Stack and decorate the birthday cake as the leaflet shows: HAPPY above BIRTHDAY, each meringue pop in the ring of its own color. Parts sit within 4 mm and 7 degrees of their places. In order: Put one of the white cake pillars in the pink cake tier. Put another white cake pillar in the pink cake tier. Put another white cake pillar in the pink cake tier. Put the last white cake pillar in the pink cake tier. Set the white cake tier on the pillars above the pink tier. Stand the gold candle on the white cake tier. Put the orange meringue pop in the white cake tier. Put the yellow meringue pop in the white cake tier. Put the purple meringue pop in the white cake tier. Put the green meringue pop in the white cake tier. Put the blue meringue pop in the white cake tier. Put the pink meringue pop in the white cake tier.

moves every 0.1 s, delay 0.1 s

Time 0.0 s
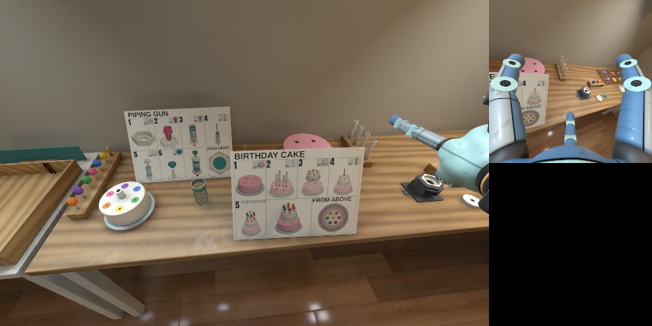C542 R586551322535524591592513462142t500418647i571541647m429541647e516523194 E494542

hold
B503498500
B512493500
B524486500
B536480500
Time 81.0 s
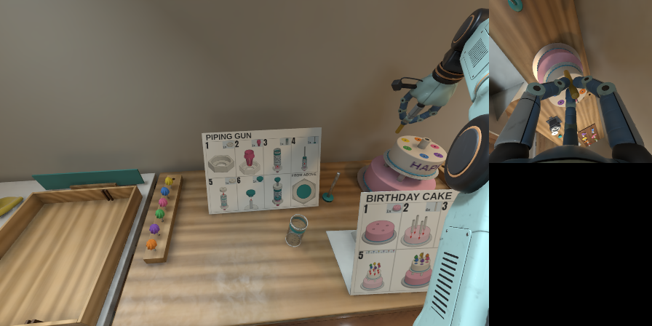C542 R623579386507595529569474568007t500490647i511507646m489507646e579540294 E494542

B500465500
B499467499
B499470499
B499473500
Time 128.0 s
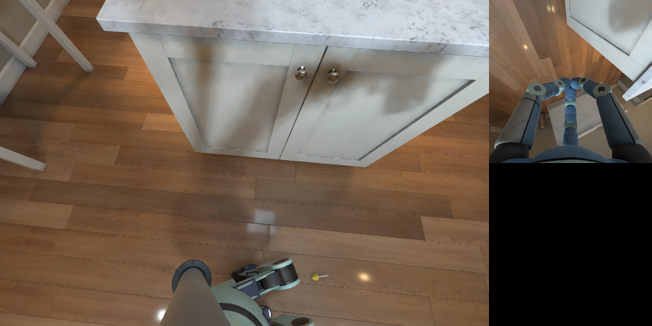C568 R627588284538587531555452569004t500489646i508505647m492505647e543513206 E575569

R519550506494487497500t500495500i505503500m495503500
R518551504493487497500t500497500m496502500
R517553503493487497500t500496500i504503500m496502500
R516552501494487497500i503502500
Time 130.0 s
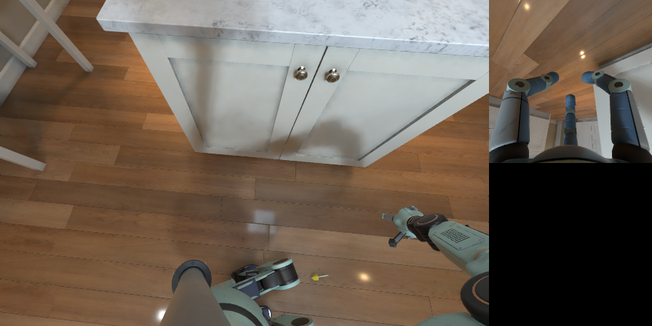C568 R643702267530593522466489593042t500471646i525514647m475515647e584573225 E575569

R491548477495490498500
R490547476495490498500
R488547475494489498500
R486546474494489498500
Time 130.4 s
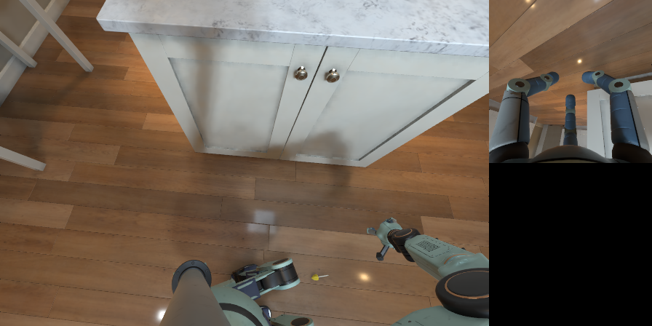C568 R639723256529594519451497587042t500471646i525514647m475515647e587588223 E575569

R485545473495490498500
R483545472495490499500
R481543472494490499500
R479542472494489498500
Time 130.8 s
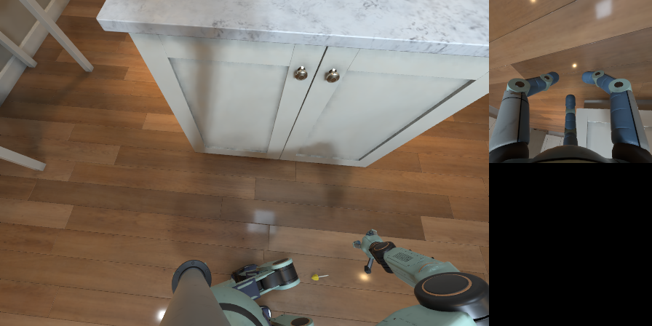C568 R631743245527595516438505578042t500471646i525514647m475515647e589602220 E575569

R478541472495489498500
R477539471495490499500
R475538471494490499500
R473538471494490499500
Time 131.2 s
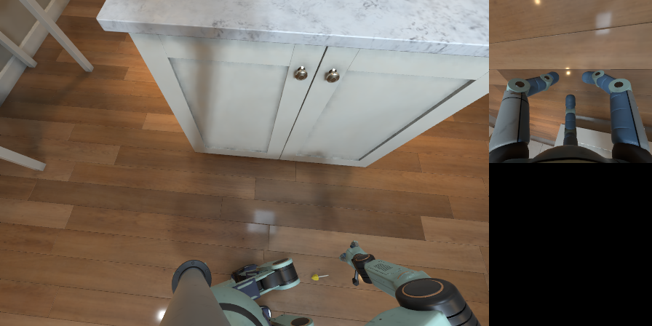C568 R621760232527595513426512566042t500471646i525514647m475515647e588616215 E575569

R472536471494490499500
R470535471494490499500
R468534471494489499500
R467532471494489500500
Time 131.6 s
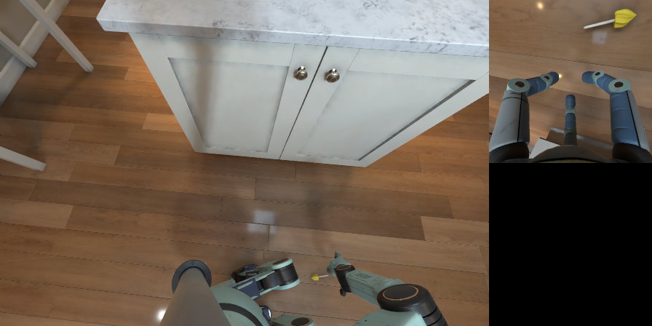C568 R609776219526596509417518552042t500471646i525515647m475515647e586629210 E575569

R466531471494490500500
R469526475495491499500
R471522478495492500500
R482513487497495500500
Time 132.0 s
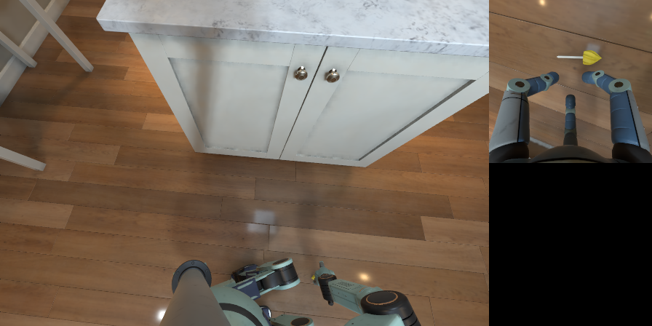C568 R595788208525597505410522538042t500471646i525515647m475515647e581641205 E575569

R494504496
hold
R500500500
R500501499
R499507496500499501500
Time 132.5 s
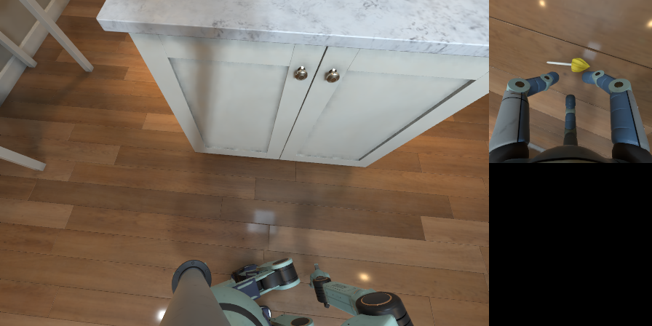C568 R593789207526597504410522537042t500471646i525515647m475515647e581642204 E575569

R498513492499498501500
R498517491499498501500
R499518493500498501500
R500516496
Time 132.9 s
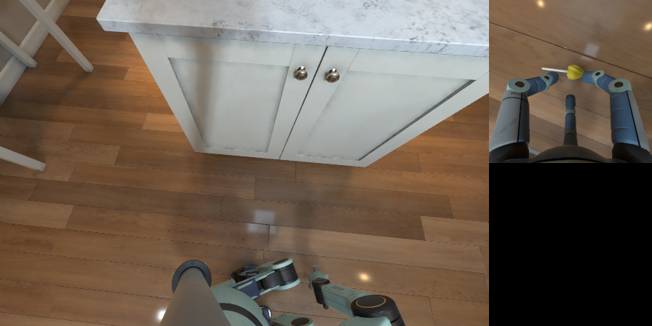C568 R593795204524597504408521534042t500471646i525515647m475515647e577649201 E575569

R501512498
R502509499
R501508499
R501505500
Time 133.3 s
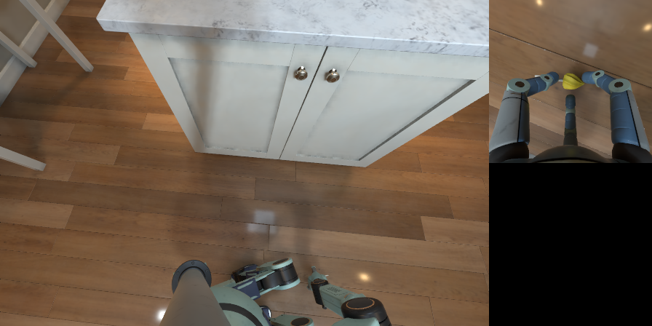C568 R593800203524597504408521533042t500471646i525515647m475515647e574653199 E575569

hold
hold
R500500500t500505500i496498500m504497500
hold
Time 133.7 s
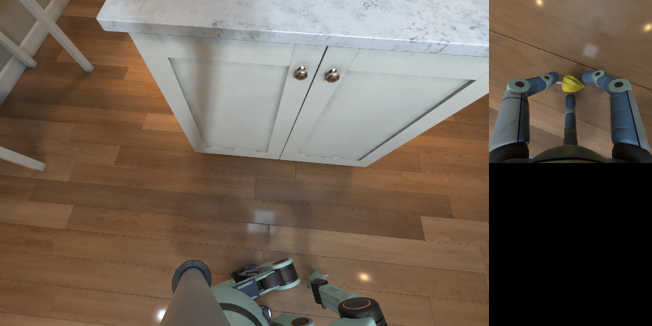C568 R593801203524597504408521533041t500472646i525514647m475514647e574654199 E575569

Rt500505500i496498500m504498500
Rt500505500i496497500m505498500
Rt500505500i496497500m505498500
Rt500505500i496498500m505497500
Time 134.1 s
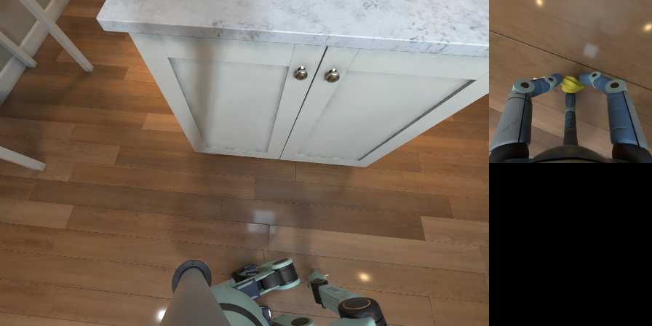C568 R593801203524597504408521533028t500479647i520511647m481511647e574654199 E575569

Rt500505500i495498500m505497500
Rt500502499i496498498m503498498
Rt500505497i491495495m508496495
Rt500509495i487492492m513493492
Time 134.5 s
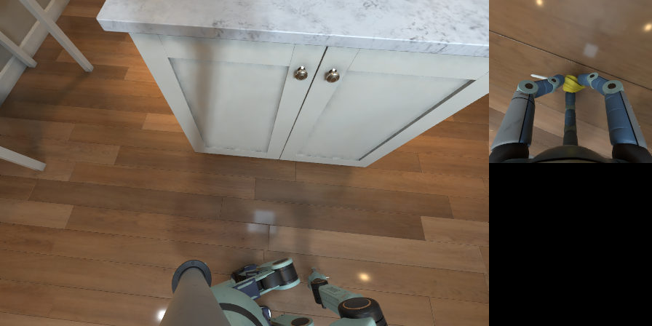C568 R593801203524597504408521533024t500481646i518510646m482509646e574654199 E575569

Rt500508496i489493494m512495494
Rt500506498i491495496m510497496
Rt500505498
hold
hold
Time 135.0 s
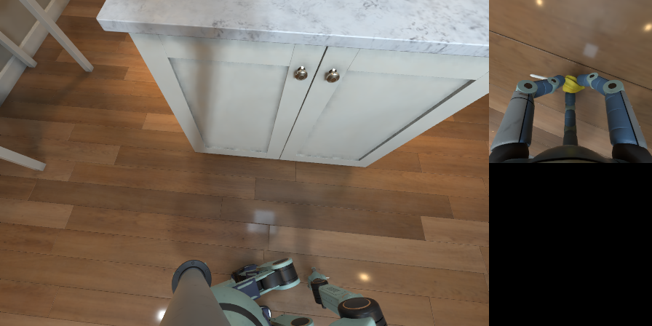C568 R593801203524597504408521533023t500482646i518510646m483509646e574654199 E575569

R500496500
R500493500
R500491500
R500490500
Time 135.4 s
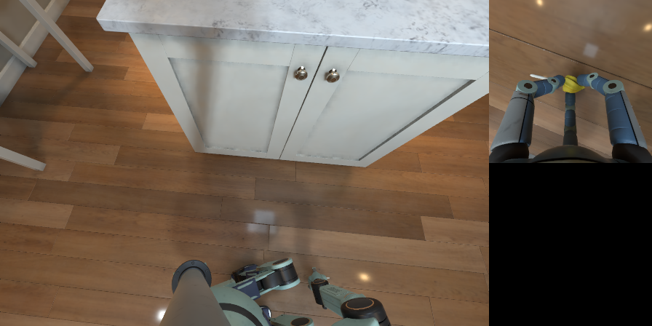C568 R593798203524597504408521533023t500482646i518510646m483509646e576651200 E575569

R501484500
R500479500
R500476500
R500477500t500507497i489493495m512496495
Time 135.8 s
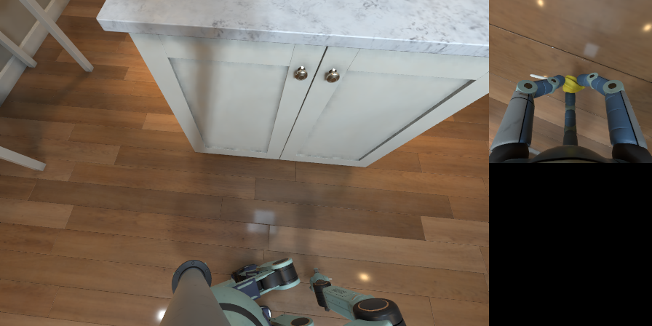C568 R593790203524597504408521533023t500482646i518510646m483509646e581643201 E575569

R501485500t500508496i488492494m513496494
Rt500509496i487492493m514495494
Rt500507497i488493494m512496495
Rt500505498i490495495m509497496
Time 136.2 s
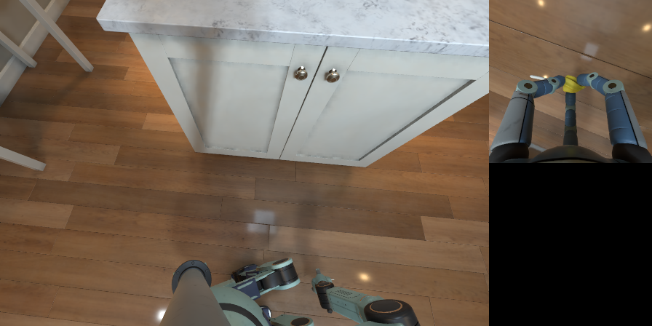C568 R594786203524597504408521533022t500482645i518510646m484510646e583639202 E575569

R501499500500501501500
R507495502501506501500
R513490503503511501500i490494496
R518486503504515501500
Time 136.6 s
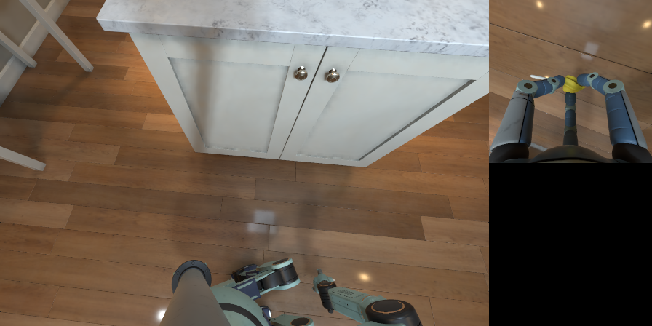C568 R596784204523597504411519542023t500482646i518510646m483510646e585637202 E575569

R521484503504517502500
R521483504504518502500
R521482504504519502500
R520481504504518502500t500507497i487494494m512496495
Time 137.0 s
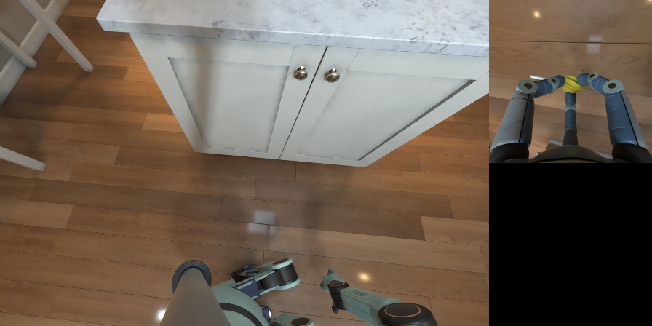C568 R605776205522598504426514565023t500482646i518510646m483510646e588629202 E575569

R520481504503518502500t500508497i486493493m513496494
R520480503503518502500t500505498i489495495m510498496
R520479503504518502500t500506498i488494495m511497496
R520479503504518502500t500504498i489494495m509497496
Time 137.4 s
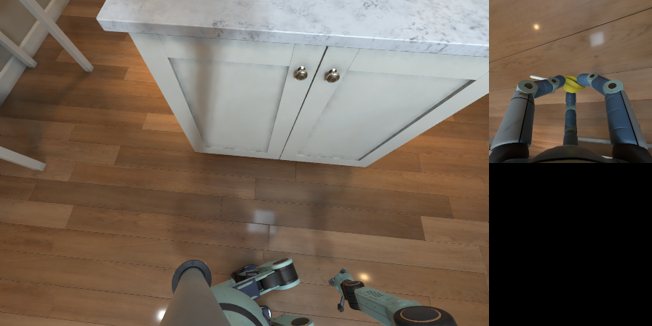C568 R614767206520598504446508584022t500482646i518510646m484510646e591620202 E575569

R519478503503518502500t500505498m510497496
R518477503503518502500t500506497i487493494m512496495
R519476502503519502500t500505498i489495495m510497496
R519476502503519502500i488494494m511497495
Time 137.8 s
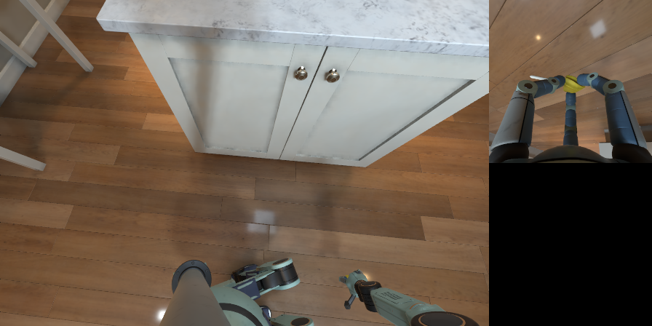C568 R622757208518598503471502596022t500482646i518510646m484510646e593611202 E575569

R518475502503518502500t500507497i486493493m512496494
R517475501503518502500t500506497i488494494m511497495
R517474500503518502500t500504498i489495495m509497496
R517473500502518502500t500505498i488494495m510497496
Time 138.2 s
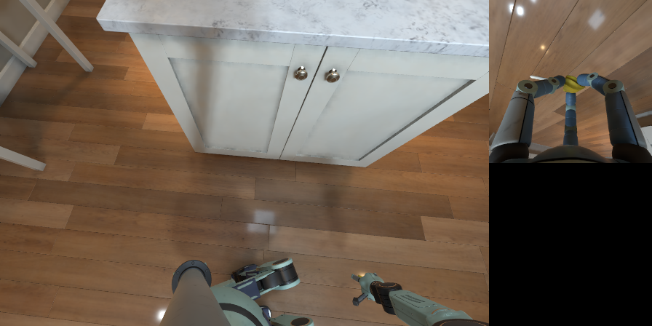C568 R629746208516599503499498600022t500482645i518510646m484510646e595602202 E575569

R516472500502518501500t500506498i487494494m512496495
R516471499501519501500t500504498i489495495m509498496
R515471498501519501500
R514471497500519501500
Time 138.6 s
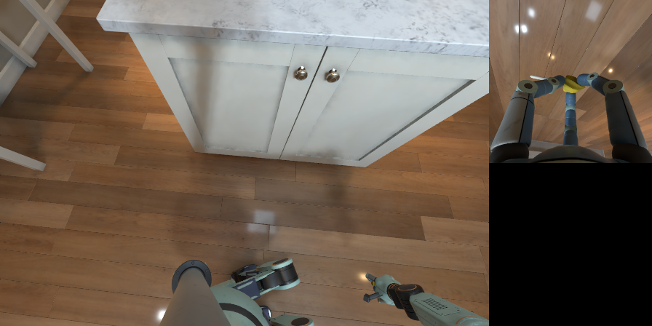C568 R636734208515599501527495596023t500482645i518510646m483510646e595592201 E575569

R514470497500518501500t500506498i487494494m511497496
R514468497500518501500t500505498i488494494m510497496
R513468495500519500500t500504499i489495495
R513468494500519499500
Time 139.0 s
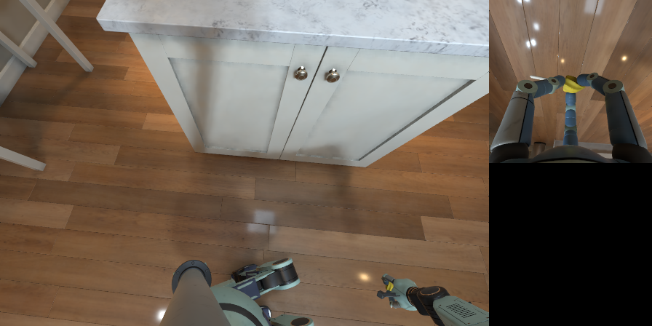C568 R642720206514599496553496585023t500482646i518510646m483510646e594581201 E575569

R513468494499519499500t500505498i488494494
R512466493499519499500
R511466492499518499500
R510466491498518499500
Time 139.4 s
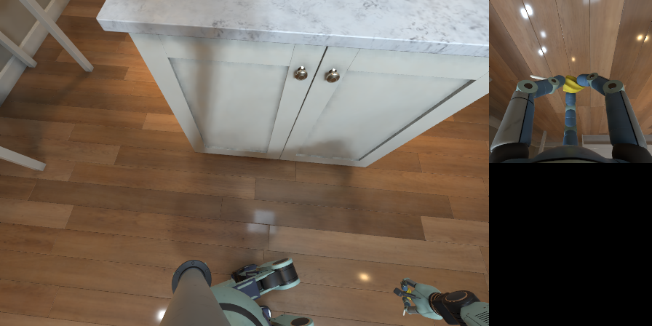C568 R647705202514599491574495567022t500482646i518510646m483510646e592571200 E575569

R510466490497518498500
R510464489497518497500
R509464488497518496500
R508465488497518496500
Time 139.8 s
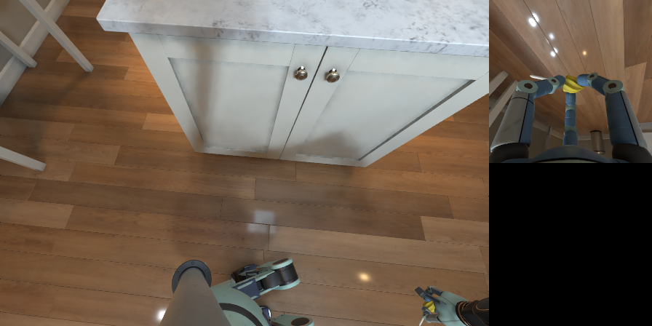C568 R651690198516597484589493544022t500482646i518510646m483510646e589561199 E575569

R508464487497518496500
R508464487496518495500
R508464486496517494500
R507463486496517493500i487494494m511497496
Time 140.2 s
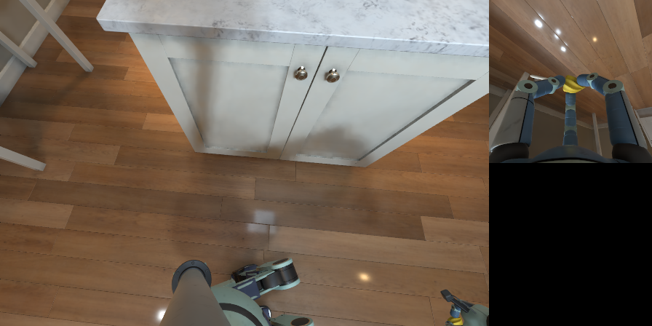C568 R655674191518595474597487519022t500482646i518510646m483510646e585551198 E575569

R506463485496517493500t500504498i488495494m510498496
R505462484495517492500i488494494
R505462484495516492500
R505462484495515491500t500505498i487494494m511497495
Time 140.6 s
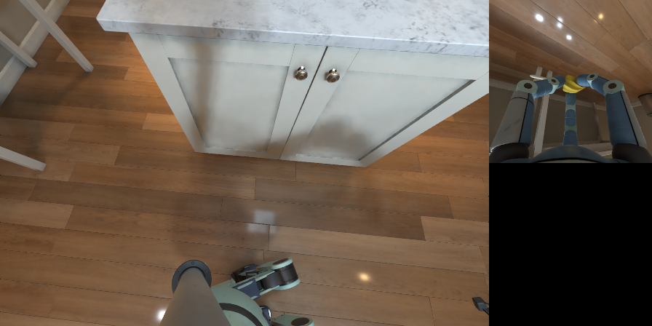C568 R657657184521591464597476496023t500482646i518510646m483510646e580543197 E575569

R505462484495515490500t500504499i488495495m510498496
R504462484496515490500t500505498i488494494
R503462484496515489500t500506498i487494494m512497495
R503462484495515489500t500504498i488495494m510498496
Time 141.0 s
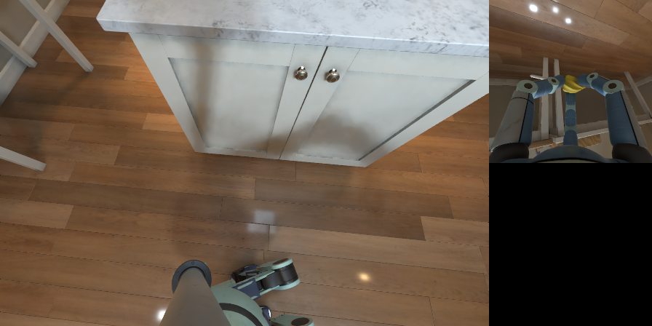C568 R659640177525585453589460476022t500482646i518510646m483510646e575535195 E575569

R502462484495514489500t500505498i488494494
R502462484496513488500t500506498i487493494m512497495
R502461484496513487500t500504498i488494494m510498496
R501461484495513486500
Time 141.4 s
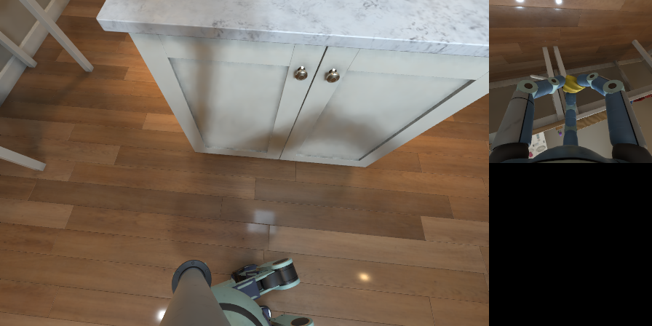C568 R660623169530577443573444462022t500482646i518510646m483510646e569529194 E575569

R500460485495512486500m511498496
R499461485496511486500t500506498i486494494m512497495
R499461485496511486500t500505498i488494494m511498496
R499461486495511485500t500504499i488495495m510498496
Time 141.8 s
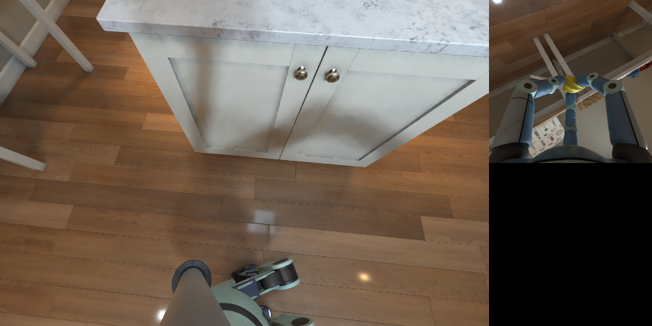C568 R660605162534566433552427455022t500482646i518510646m483510646e563523193 E575569

R499460486495510485500t500504498i488494494m511498496
R497459486496510484500t500506498i486494494m512497495
R496460487496509484500t500505498i488494494m511498496
R496460488496509484500t500504499m510498496
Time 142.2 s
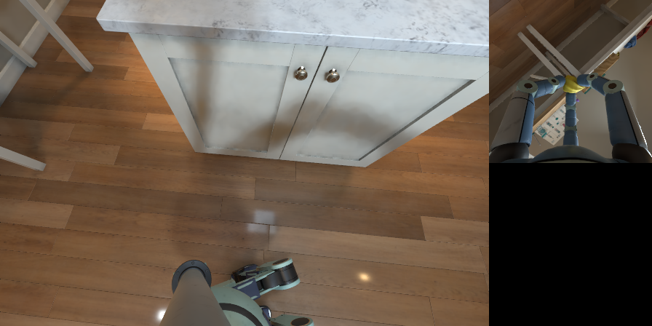C568 R659587156538553424526415453022t500482646i518510646m483510646e557518192 E575569

R495461488496508484500t500504498m511498495
R495460489496508483500i488494495m510498496
R494460490496507483500
R493460490496507483500
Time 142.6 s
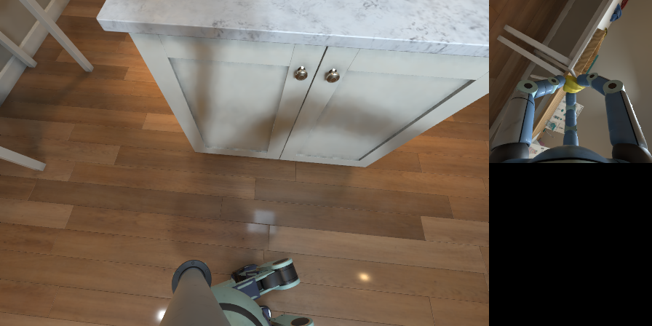C568 R657569151540539417498410456023t500482646i518510646m483510646e551514192 E575569

R493461490496506483500
R493463492496505484500
R493469494497504486500
R496482497498503491500
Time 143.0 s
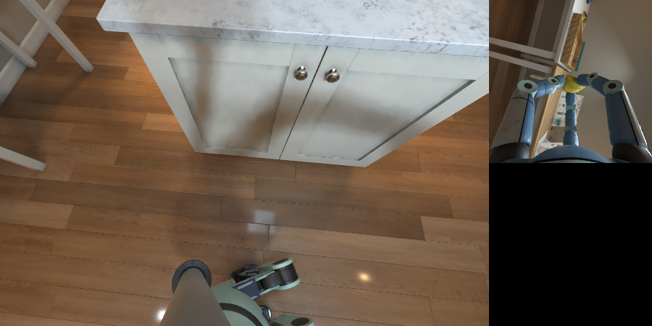C568 R653553147541526413474412461023t500482646i518510646m483510646e546511191 E575569

R499494499
hold
hold
hold
R500498500e499498500
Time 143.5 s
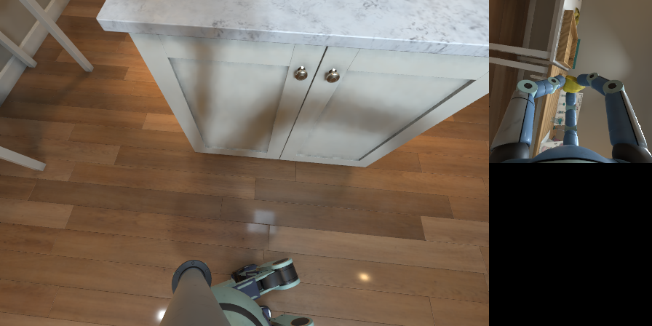C568 R653551147541524412471412463023t500482646i518510646m483510646e546511191 E575569

R499493500e499494500
R499486500e498489499
R499480500e498485499
R499475499e497482499
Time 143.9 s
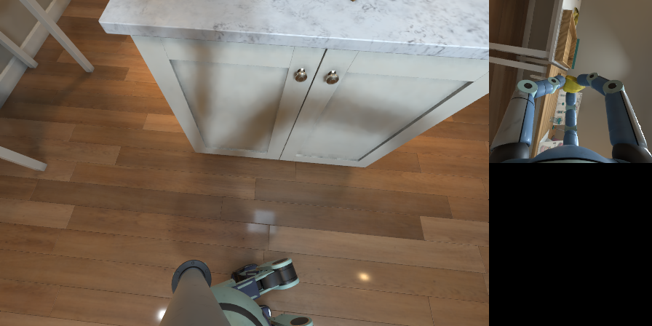C569 R653550147541524412471412463023t500482646i518510646m483510646e546510191 E575569

R499474499e497480499
R500475500e498479499
R500478500e499479499
R500478500e499479499
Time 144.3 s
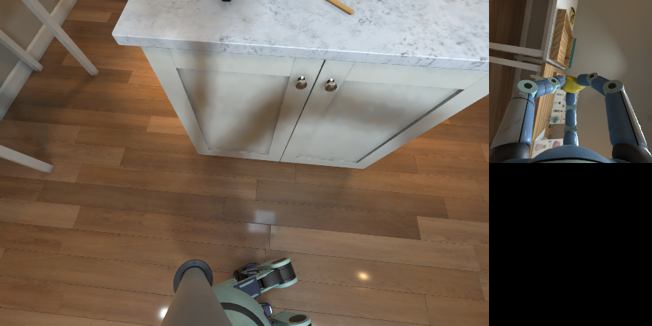C568 R656548148541524412471412463023t500482646i518510646m483510646e548510191 E575569

R500479500e499480499
R500479500t500503499i487495494e500480499
R500481500e500480499
R501481500e500480499
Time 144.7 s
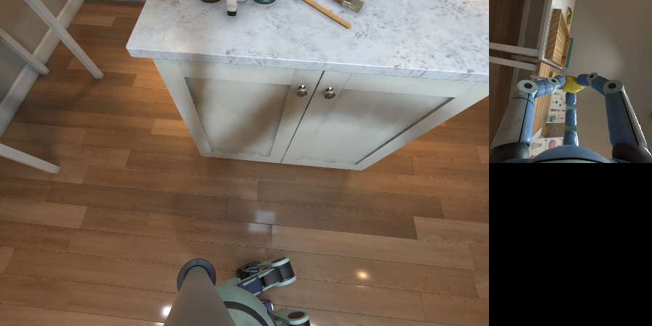C568 R659549148541524412471412463023t500482646i518510646m483510646e551512192 E575569

R501481500e501480499
R501479500e500479499
R500479500e500479500
R500480500e500480500
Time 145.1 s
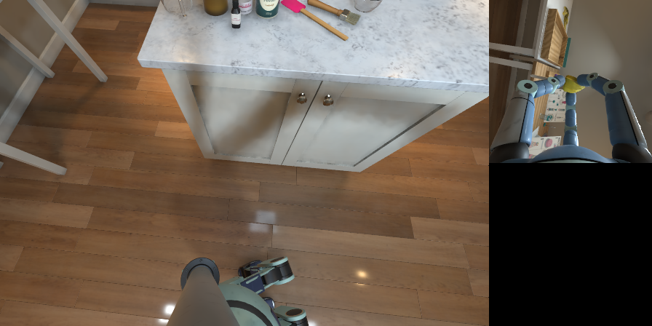C568 R662550149541524412471412463023t500482646i518510646m483510646e554513192 E575569

R501482501e501481500
R501481501e501480500
R501482500e501480500
R500486499e501482500
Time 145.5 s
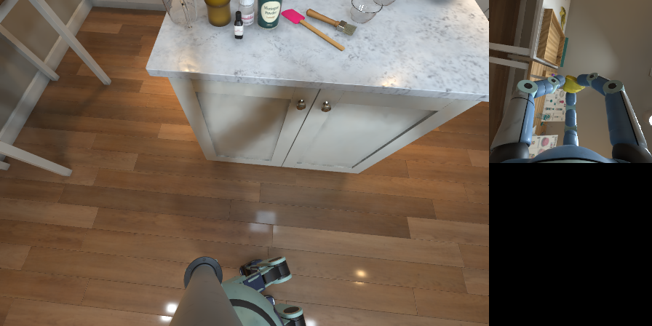C568 R664551150541524412471412463023t500482646i518510646m483510646e556513192 E575569

R500494500e501489500
hold
hold
hold
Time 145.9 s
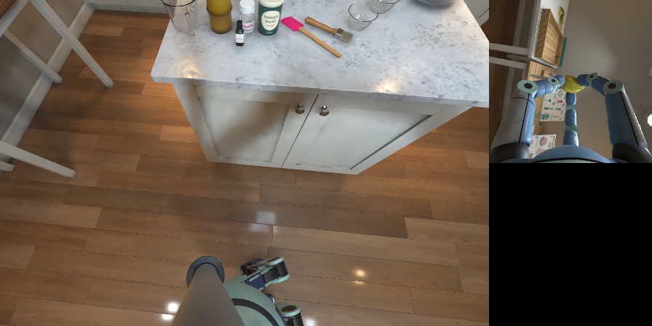C568 R665553150541524412471412463023t500482646i518510646m483510646e557515193 E575569

hold
hold
E495498
E478493
E450483
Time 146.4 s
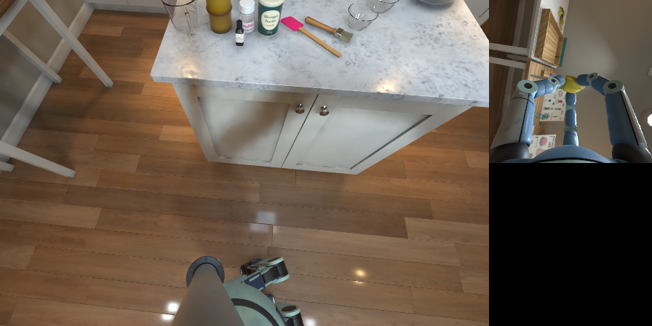C568 R665552152542524412471412462023t500482646i518510646m483510646e557515193 E574569

E417473
E387463
E364456
E350451
